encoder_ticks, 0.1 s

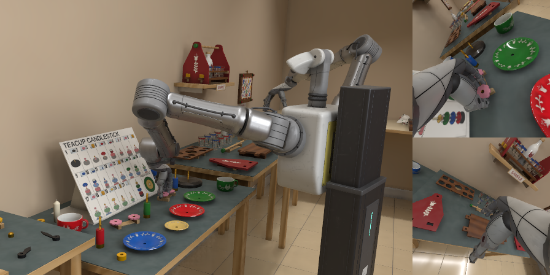R joints 7 145 -31 107 -21 29 155, 503 -486 331, 0 0 -100, 100 0 0, 104, tips 9 -10 133, 25 112 135, 7 113 135, -11 113 131. L joints 92 74 -117 122 88 -16 -3, 563 231 33, 0 0 -100, -43 90 0, 33, tips 14 -24 134, 26 -73 135, 6 -73 135, -11 -44 64. Torso joints 556. Base. Camera -585 1363 570, 63 -76 -19, -76 -65 5
2128,3695,1693,3267,1806,2381,3817,104,9,-10,133,25,112,135,7,113,135,-11,113,131,3100,2891,719,3439,3047,1870,2014,33,14,-24,134,26,-73,135,6,-73,135,-11,-44,64,556,0,0,2048

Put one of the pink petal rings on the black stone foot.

2129,3695,1692,3268,1806,2381,3817,104,9,-10,133,25,112,135,7,113,135,-11,113,131,3128,2916,738,3476,2971,1834,2147,18,16,-44,130,25,-65,133,6,-65,133,-11,-45,62,556,0,0,2048
